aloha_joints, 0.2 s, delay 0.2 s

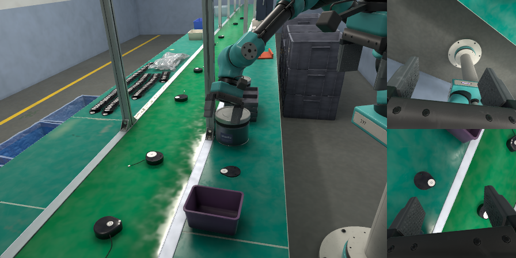R joints -16 52 76 7 33 79, 771 -18 198, 29 47 -83, 88 22 43, 94. L joints -8 19 89 -20 76 13, 588 330 428, 0 0 -100, 0 -100 0, 94. Camera 942 773 591, -9 -88 -47, -99 13 -5
[-0.132, 0.333, 1.550, -0.356, 1.321, 0.231, 1.00, -0.285, 0.904, 1.331, 0.121, 0.581, 1.377, 1.00]

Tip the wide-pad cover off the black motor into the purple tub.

[-0.132, 0.333, 1.548, -0.357, 1.323, 0.230, 1.00, -0.247, 0.978, 1.224, 0.225, 0.506, 1.524, 1.00]
